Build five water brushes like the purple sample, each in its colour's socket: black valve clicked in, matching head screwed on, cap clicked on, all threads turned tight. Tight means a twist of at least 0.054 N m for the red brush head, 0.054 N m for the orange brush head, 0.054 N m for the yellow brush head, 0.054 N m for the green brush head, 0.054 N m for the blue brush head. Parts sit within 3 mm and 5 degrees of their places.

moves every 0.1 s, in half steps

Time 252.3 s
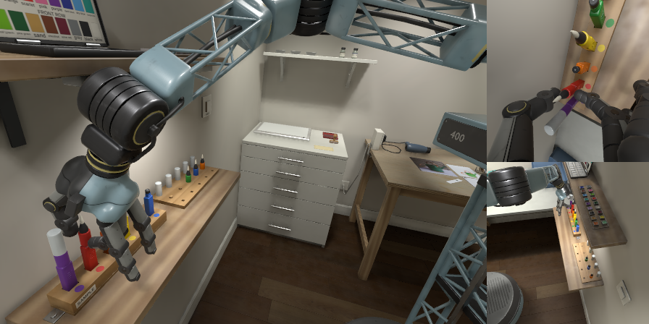C524 R438585340456589513590544498024t500475675i530619661m500522677r470616664e538475411

R500500500524450494500
R500500502504492500500t500504500m500495500
R500500502484532504500t500501500m500497499
R500500500470562508500t500504499i500497502m500492497r500504496e500522512
R500500500464574510500t500507497i500493506m500487495r500500499
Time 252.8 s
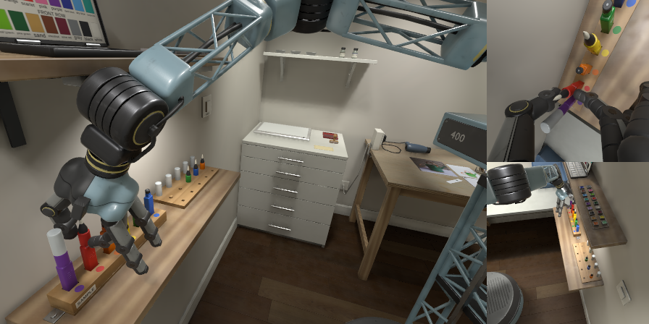C524 R438585340456589512590544504021t500477676i530624657m500521679r470619662e538474411

R500500500460578512500t500509496i500493506m500485494r500496503
R500500500460580512500t500510496i500492506r500495504
R500500500460580512500i500492506r500496503
R498500502462578512500t500509497i500492506r500497502e500526512
R498500502462578512500t500508498i500493505m500487496
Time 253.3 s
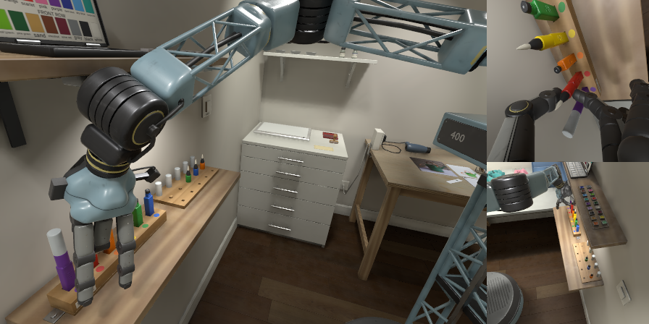C524 R438585340456589512558538428016t500479675i530612667m500518677r470610669e538480414

R500500502464572510500t500503499i500499501m500494498r500499500
R500500500470562508500t500499500i500504497m500501500r500502499
R502500500486530504500
R502500498506488498500t500498500m500502500r500501500
R500500498524450494500m500502500r500501500
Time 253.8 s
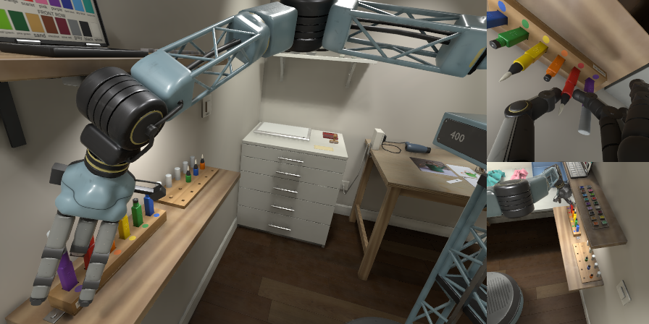C524 R438585341457589512522524406018t500478675i530613666m500518677r470611668e538484416

R500500498534430490500t500498500m500503500e498484490
R500500500538422490500t500498500
R500498500540420490500m500502500
R502498500540422490500i500504497m500502500r500505496
R502500498538422488500t500499500i500506495m500502500r500508494
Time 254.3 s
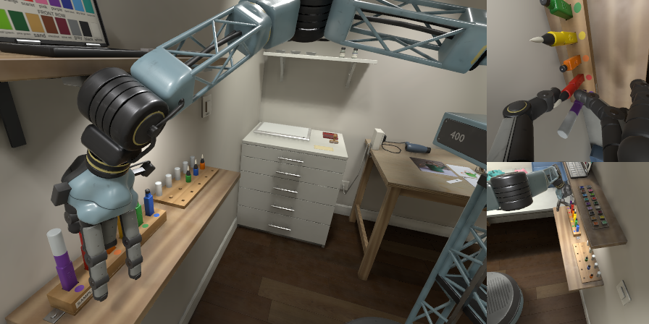C524 R438585340456589513573544448023t500475675i530614665m500521677r470611668e538478413

R500500500538422488500i500507494m500502501r500510493
R500498502538424488500t500501501i500508494m500499501r500510492e500482490
R502500500534432490500t500504501m500497501
R500500500524450494500m500495500
R500500500504492500500t500505500m500495500
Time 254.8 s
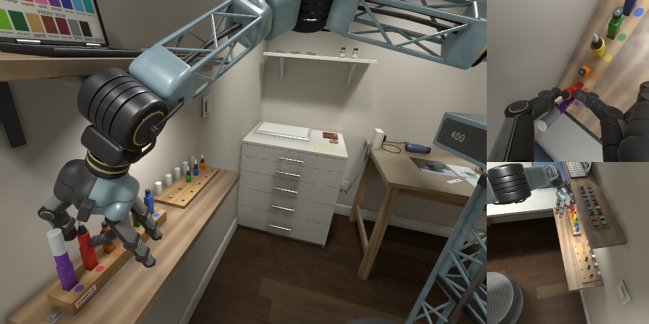C524 R438585340456589512589541520022t500477676i530625657m500522679r470624658e538473410

R500500500484532504500t500502499i500499501m500495498
R500500500470562508500t500505497i500496504m500490496r500497502
R500500502464574510500t500509496i500493506m500485494r500493506e500524514
R500500500460580512500i500492507r500492507
R498500500460580512500t500510497i500490508m500486495r500492506
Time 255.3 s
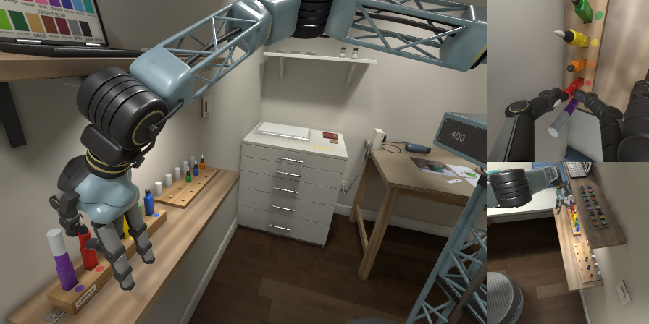C524 R438585340457589512583545466019t500478676i530617663m500520678r470619662e538477412

R498500500462578512500i500492506r500492506
R498500500462578512500m500486495r500492506
R500500502462580512500t500508497i500496503r500493505
R500500502464574510500t500503499i500500499m500493498r500498501e502528514
R500500500470562510500t500499500i500503498m500501500r500504497
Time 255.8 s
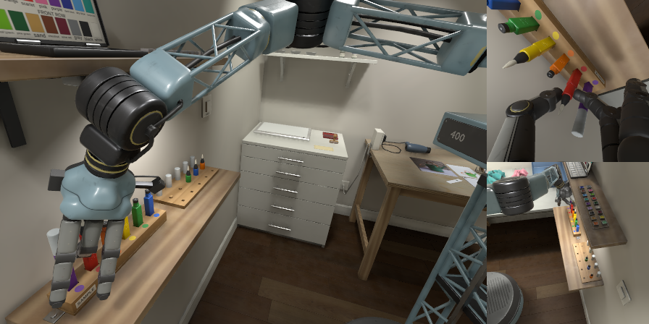C524 R438585340457589513535529411017t500479675i530609669m500519677r470608670e538483415

R500500500486528506500t500498500
R500500500506486498500t500498500m500502500r500504497
R500500500524450492500t500498500m500502500
R500500498534430490500t500498500m500502500
R502500498538422490500t500497500i500501499m500503500r500501499
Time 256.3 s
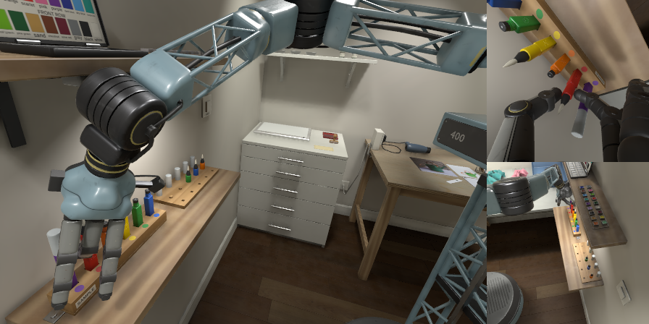C524 R438585340457589512542532415021t500477675i530613667m500521678r470613666e538481414

R502498498538422490500i500503498r500503498
R502498502540422490500t500498500i500507495r500507495e500478490
R500500500540422488500i500505496r500508494
R500500500538420488500t500499500i500506495r500507494
R500500498536424488500t500501500i500508493m500499500r500505495
